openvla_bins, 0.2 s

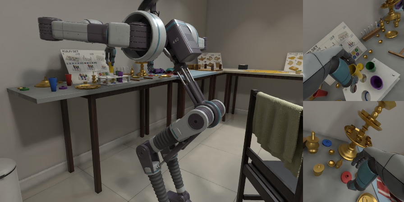R -6 -341 2040, -1 97 26, -31 -25 92, 60, tips 21 18 153, 34 98 154, 9 98 155. L -322 -299 1501, -1 97 26, 56 22 -80, 31, tips 20 -33 153, 34 -84 154, 8 -84 154. Base. Camera 1047, 0 -97 -24

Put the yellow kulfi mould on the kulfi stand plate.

128 128 128 128 128 128 129 128 128 128 128 128 128 128 128 128 129 141 131 129 130 127 35 128 128 128 128 128 128 128 128 128 128 128 128
